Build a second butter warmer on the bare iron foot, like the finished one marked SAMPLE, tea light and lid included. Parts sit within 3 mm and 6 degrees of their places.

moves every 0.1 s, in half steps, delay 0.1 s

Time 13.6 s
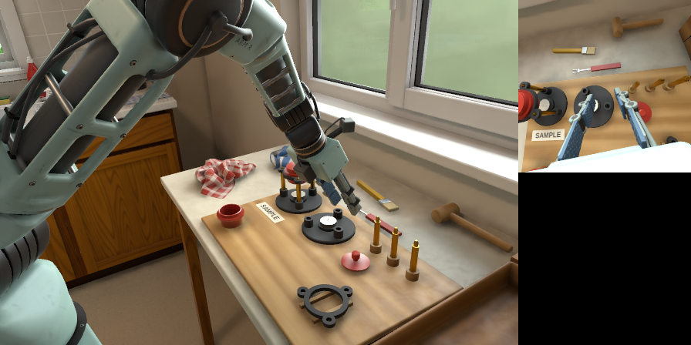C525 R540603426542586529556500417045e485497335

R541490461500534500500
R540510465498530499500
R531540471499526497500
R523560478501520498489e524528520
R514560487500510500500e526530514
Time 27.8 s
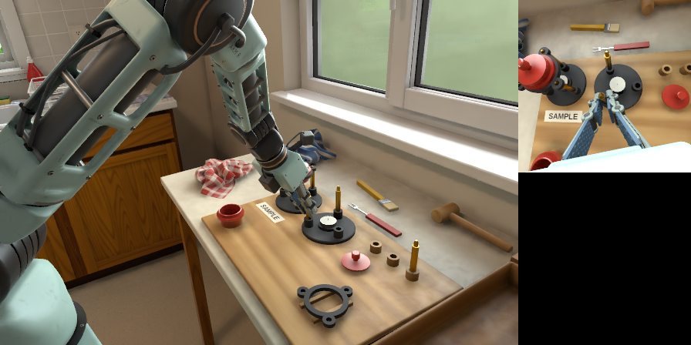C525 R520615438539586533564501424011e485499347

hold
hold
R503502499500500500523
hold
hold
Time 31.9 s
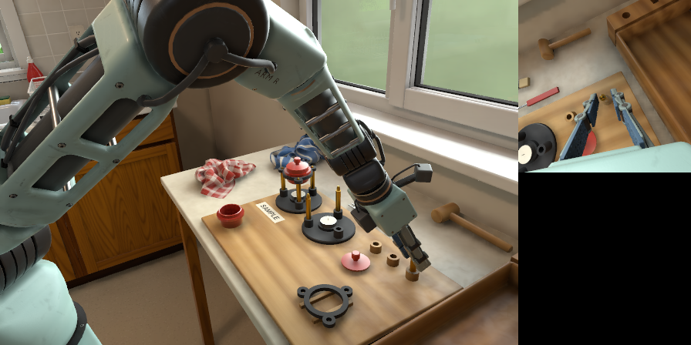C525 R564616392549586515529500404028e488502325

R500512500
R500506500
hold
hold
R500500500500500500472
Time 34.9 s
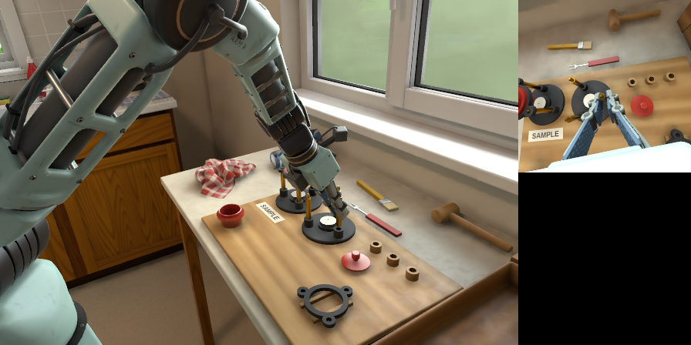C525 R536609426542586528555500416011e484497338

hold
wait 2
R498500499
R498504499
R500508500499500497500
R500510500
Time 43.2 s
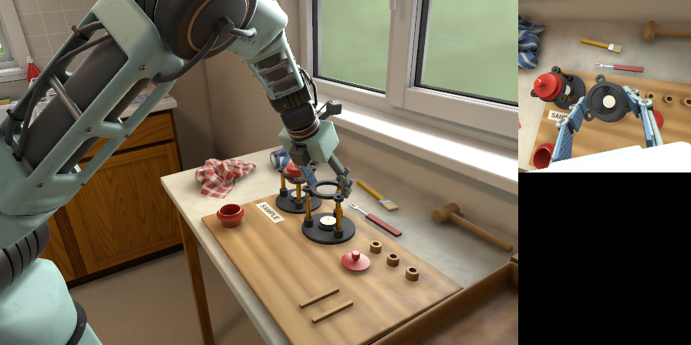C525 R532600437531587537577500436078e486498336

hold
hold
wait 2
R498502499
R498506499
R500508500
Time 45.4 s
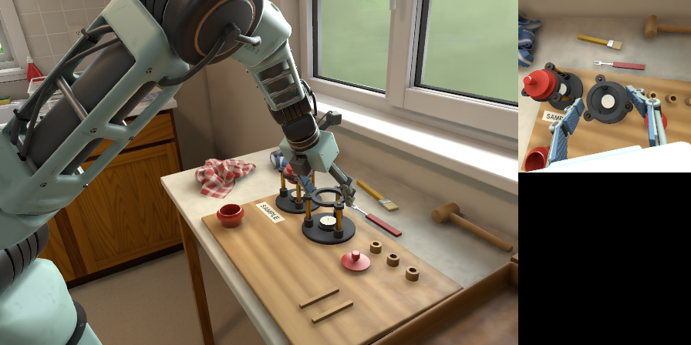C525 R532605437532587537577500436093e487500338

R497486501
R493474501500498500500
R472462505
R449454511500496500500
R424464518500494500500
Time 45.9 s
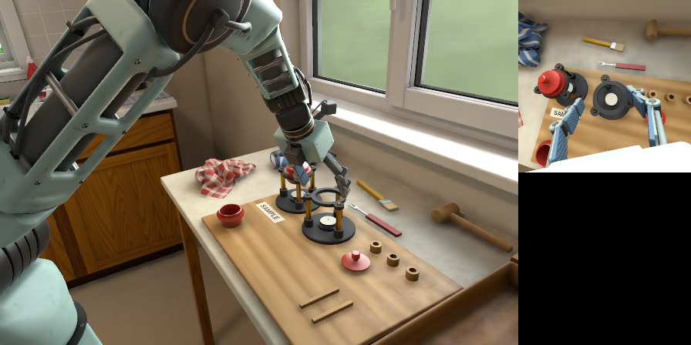C525 R528598438531587538577500437093e485497337

R411482522500492500500
R405500524500492500500e467474519
R404510523500492500500e469478524
R404518521500492500500e469480531
R406526522500492500500e473482538
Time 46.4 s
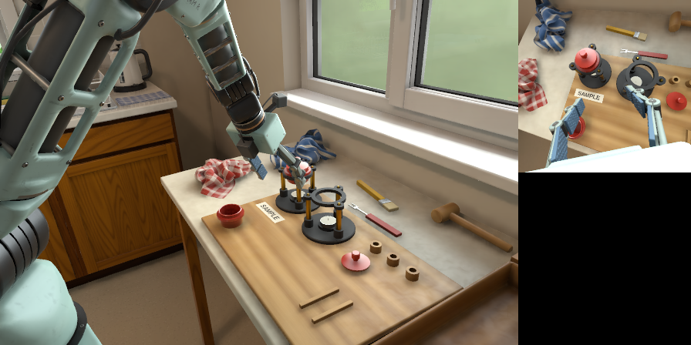C525 R503596444529587540582499442093e474488341

R409532521502492501500e477488542
R414534520502492501500e482496542
R422538519500492500500
R437538516500494500487
R453536511
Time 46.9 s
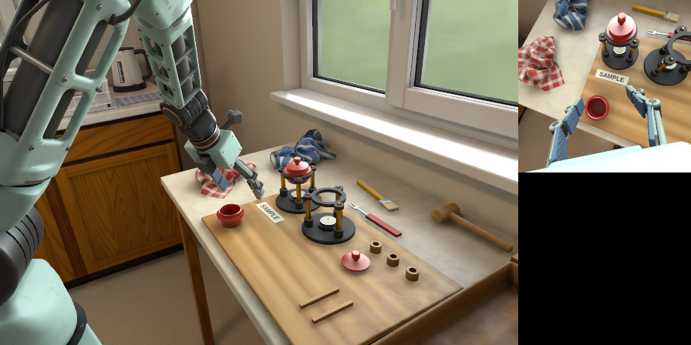C525 R479605449526586543586499449093e468486353

R467532507
R482524504500498500500
R492516502
R497508501
hold
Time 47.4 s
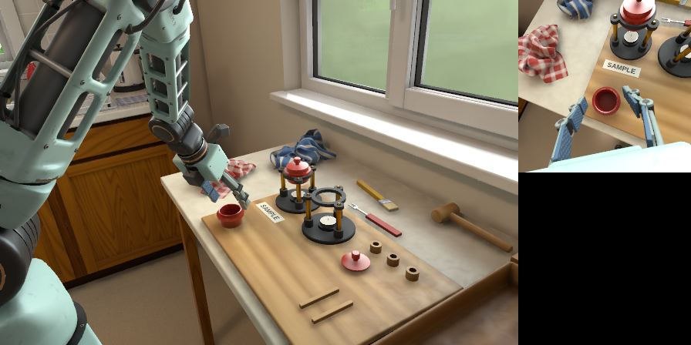C525 R473612450526586543586500450080e470489360

hold
hold
R500508500499500502492
R498516499
R500518500
R501514498
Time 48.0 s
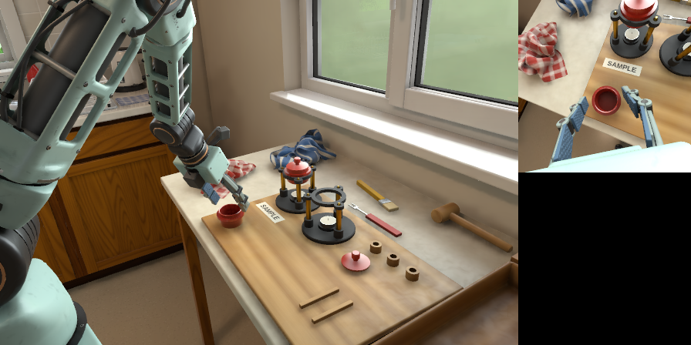C525 R473613450525587543586500450073e471490361

R500508500
hold
hold
R500500500500500500479
hold
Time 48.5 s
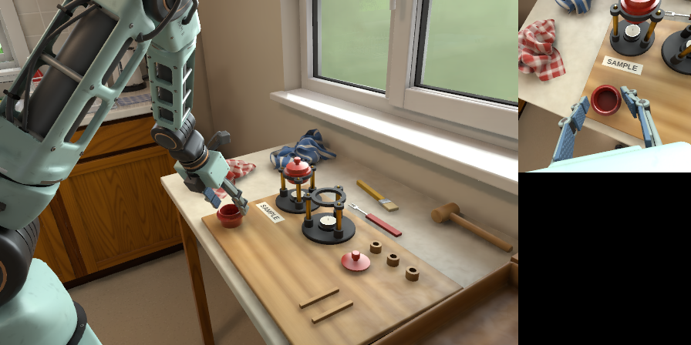C525 R473616450525587543586500450072e472491362

hold
hold
hold
hold
R501498498
R504486497
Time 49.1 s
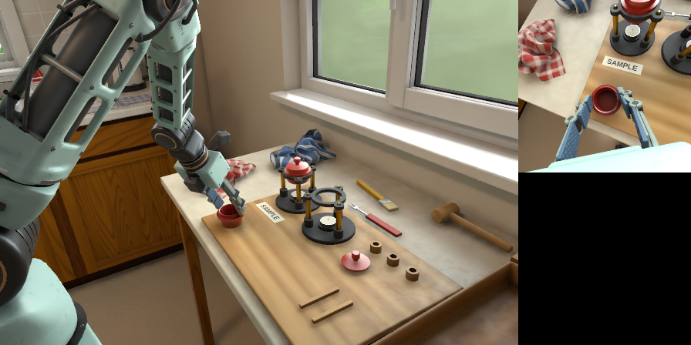C525 R473616450525587543586500450056e472491362

R511470497500502500500e489484478
R534452491500506500500
R559442487500512500500
R575436484500514500500
R586438480500516500500
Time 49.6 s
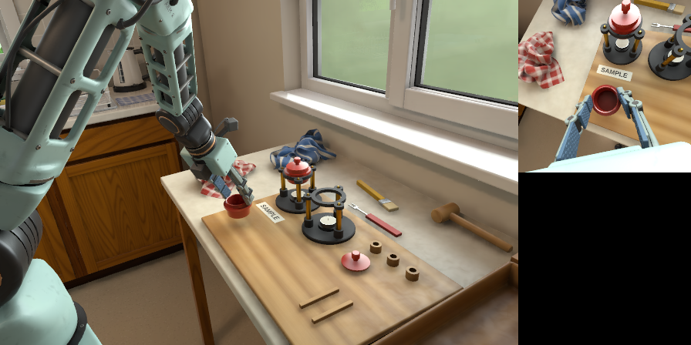C525 R480606449527587542584500446056e468486355

R588446479500518500500
R591448479500518500500e513500459
R594452478500518500500e517506464
R596458477501518498500e517508473
R594466478501518498500
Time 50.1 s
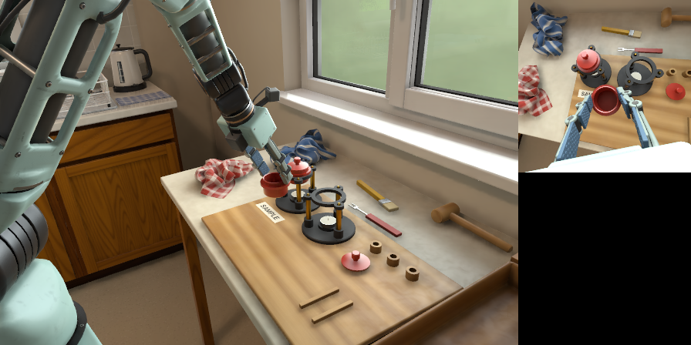C525 R505591443533587537574501433056e470485343

R591474479501518498500
R581488480501516498500
R566502483499514497500
R547516489499510497500
R526528494
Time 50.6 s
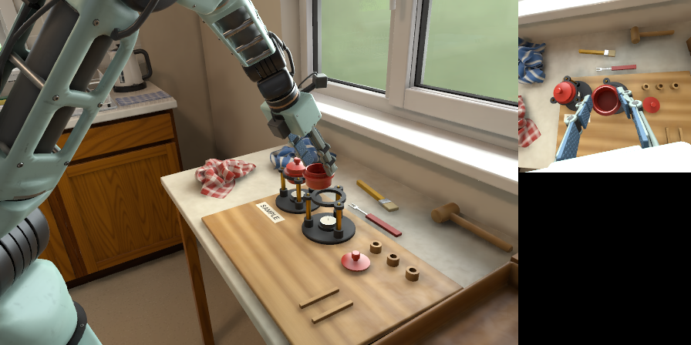C525 R528586437539587531563500422056e475488340

R511526497500502500500
R502516501
hold
R498502499
hold
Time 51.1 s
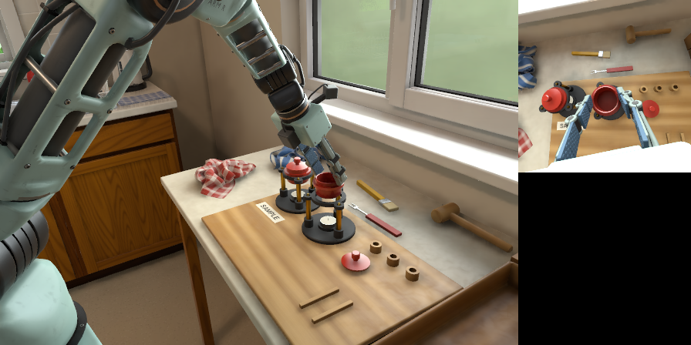C525 R532591437540587530561500421056e477491342

hold
hold
R502502501
R502504501
R500506500
R500510500
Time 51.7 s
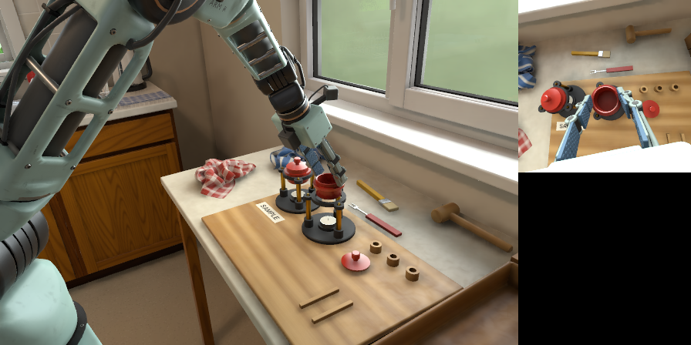C525 R532592437539587530561500421056e478491342

R500512500
R500510500
R500510500
R500510500
R500510500
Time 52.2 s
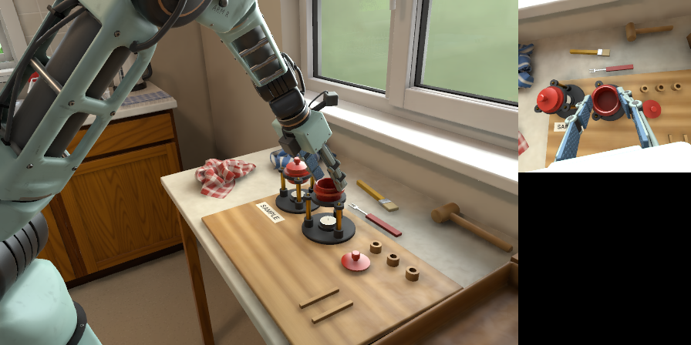C525 R532595437539587530561500421056e479492343

R500510500
R500510500
R500510500
R498510499
R500510500
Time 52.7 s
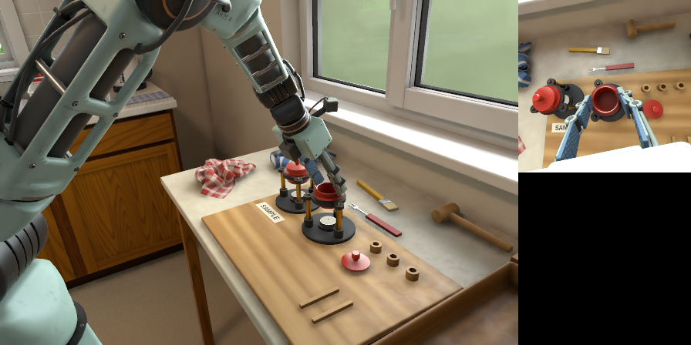C525 R532598437539587530561500421056e479493344

R500506500
hold
hold
hold
R500502500500500500516
hold
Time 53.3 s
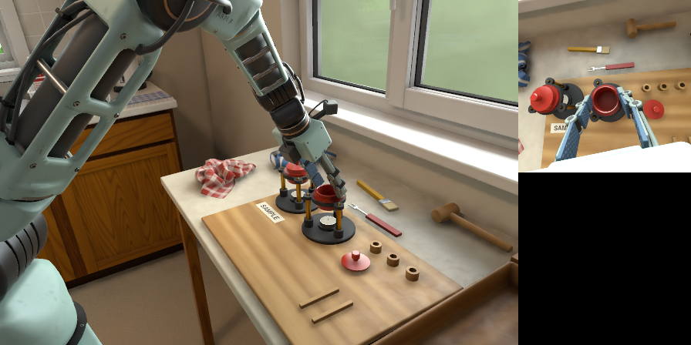C525 R532599437540587530561500421056e480493344

hold
hold
R501492498
R500480496500502500500
R505470478500506500500
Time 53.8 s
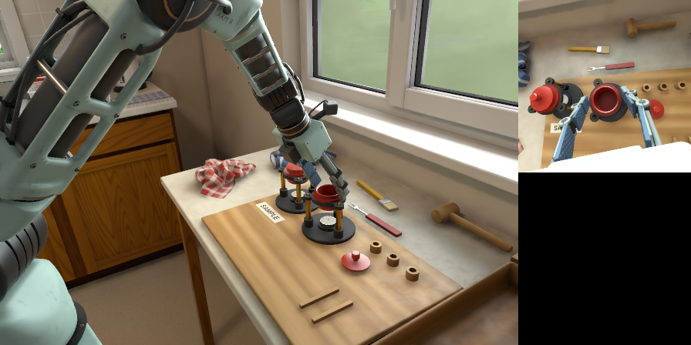C525 R532598437540587530561500421072e479493344

R511466449501510498500e478476461
R518478424501514498500e473474454
R522500409500516500500
R521526411500516500500
R520546413500516500500
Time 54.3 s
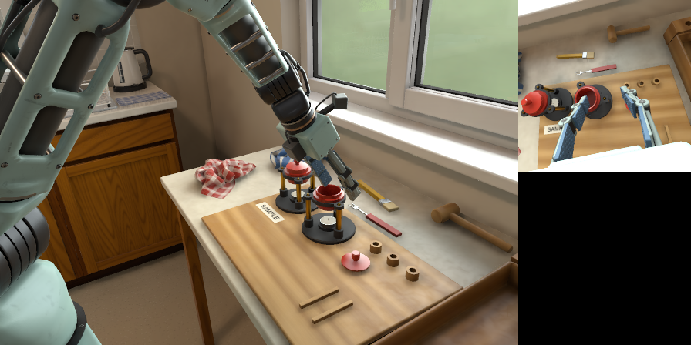C525 R535593421543586527552500415072e473487335

R515556431500514500500
R510562451500510500500
R507560470500506500494
R505554482
R502538492498502499500e524518506
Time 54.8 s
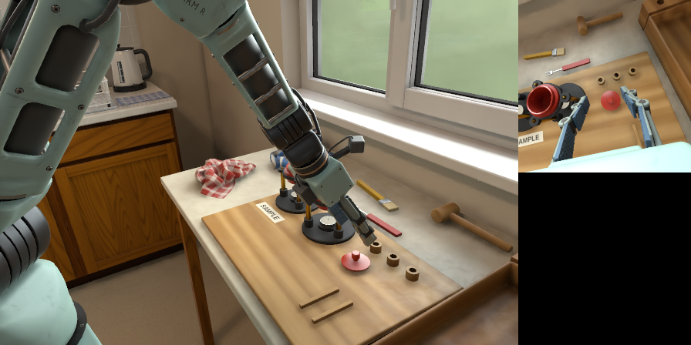C525 R539608404546586522543501410072e474487335

R499524497e517514502
R498514499
R500506500
hold
hold
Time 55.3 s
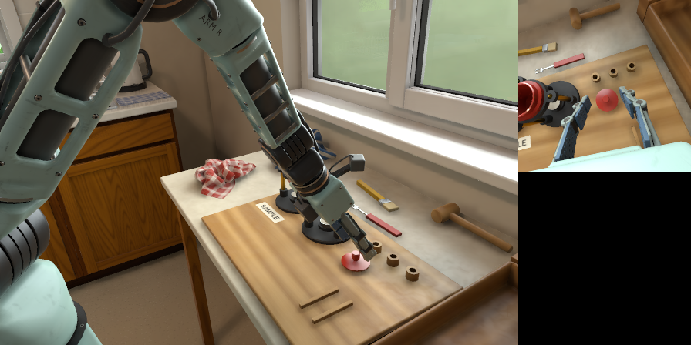C525 R540614403546586521542500409066e477490336

hold
R499510502500500500468
R499522502
R500524500
R500520500
R500512500501500503500
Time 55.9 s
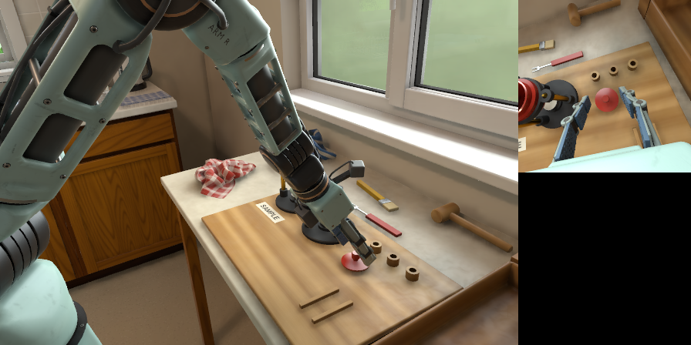C525 R540618404546586521542500409066e480492336

hold
R501500498500500500500
R500500500500500500465
hold
hold
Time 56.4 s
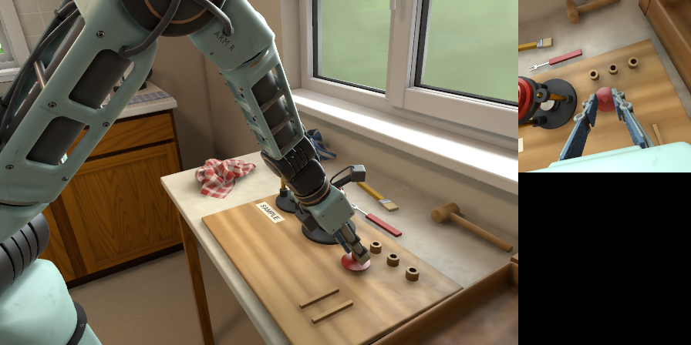C525 R540620404545586522542501409028e481493337

hold
hold
hold
R500496500
R500486500
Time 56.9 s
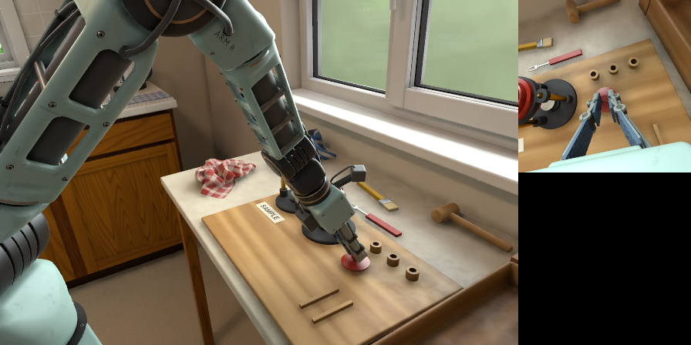C525 R540620404545587522542501409016e481493337

R500472500
R497448505500498500500
R496426512
R494414524500496500500e463470480
R491414538500492500500e472480480
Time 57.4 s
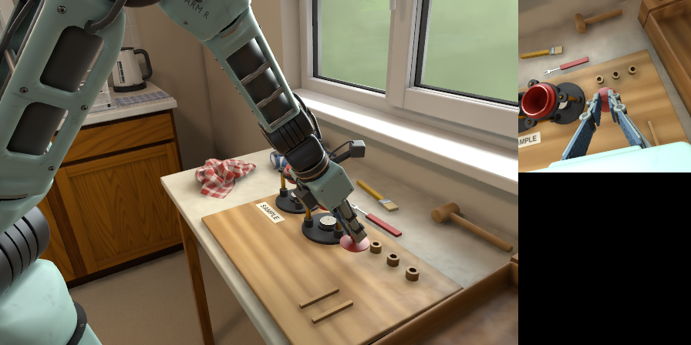C525 R539606405545586522543501410016e474487335

R487426557500488500500e486490492
R483436573500486500500e497498505
R482458576500486500500e509506516
R482476576501486498500e517512523
R485490569501486498500e520516527
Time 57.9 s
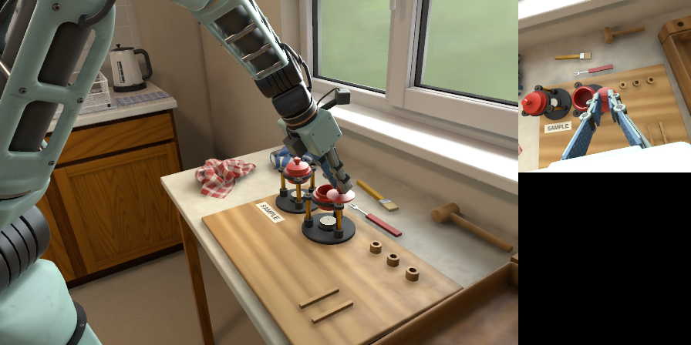C525 R535589423542587527553500415016e471485335

R485500562502488501500
R489508546502492501500
R493512535501494498500
R495512518
R500510504
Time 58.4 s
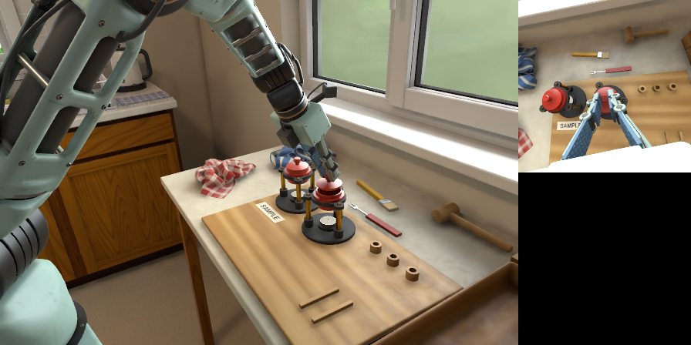C525 R531590436540586531560500420016e476489341

R501506498
hold
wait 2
R500500500
R499504502
R499508502
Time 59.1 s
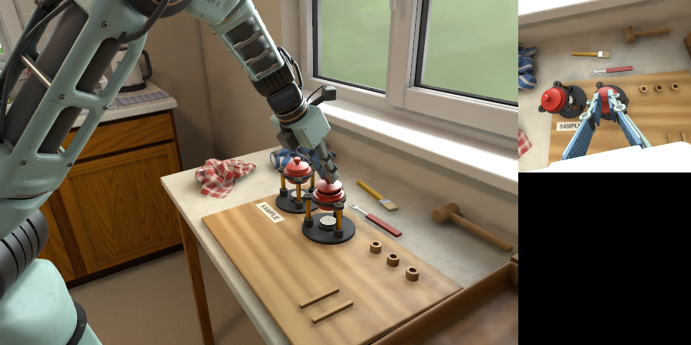C525 R531592436541586531560500420016e476490342

R500510500
R500510500
R498510499
R498506499
R500502500
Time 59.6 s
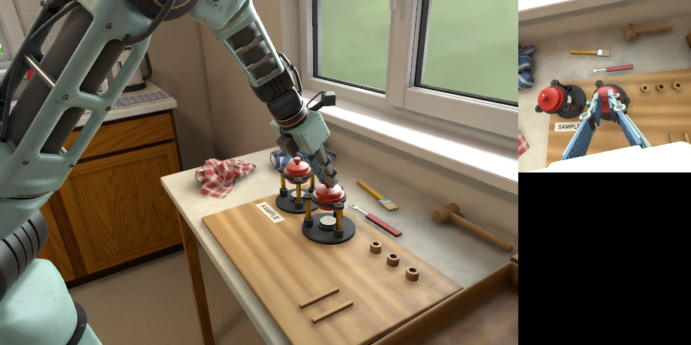C525 R531594436540586531560500420016e477490343

hold
hold
R501500498500500500518
hold
R500500500
hold
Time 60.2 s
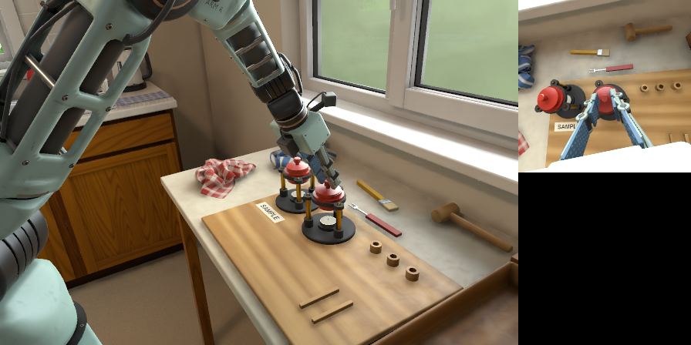C525 R531594436540586531560500420032e477490343

R500498500
R496488495
R489474492500500500526
R477454483
R469436477
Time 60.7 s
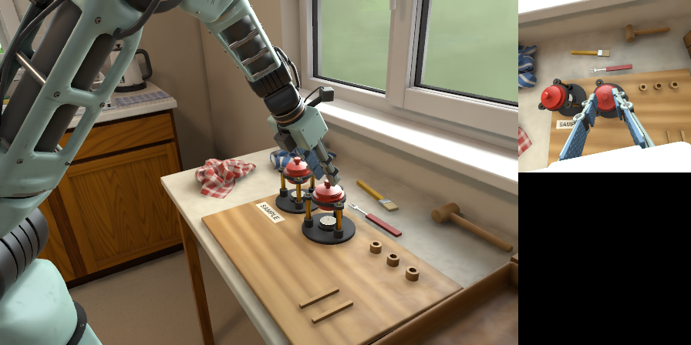C525 R529590435540586531560500420037e475489342

R469436477
R474448481
R483466486e478486477
R490478493
R497490496
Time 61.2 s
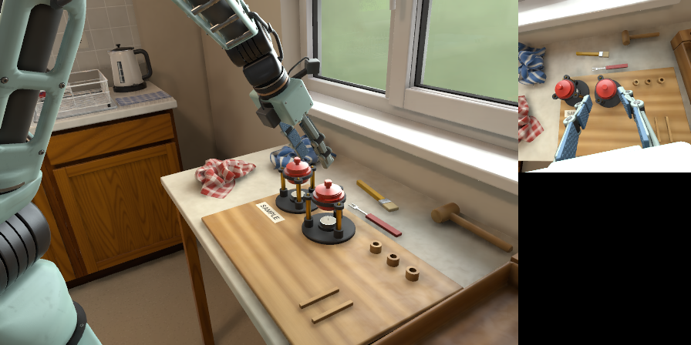C525 R523576430541586531560500420060e464480334

hold
R500500500
hold
hold
hold
